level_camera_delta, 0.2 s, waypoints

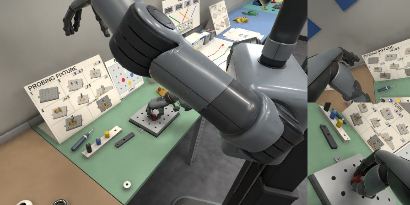R 35 733 793, -7 100 4, -97 -8 21, 13, tips 17 32 123, 25 61 125, 6 61 124, -14 43 56. L -202 250 680, 0 100 0, 98 0 -22, 96, tips 17 13 122, 29 -106 123, 6 -107 125, -18 -107 121. Base. Camera 783, 3 63 78, 100 -4 0

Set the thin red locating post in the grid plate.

R500500500500500500499t500499500r500500500 L500500500 B501500500
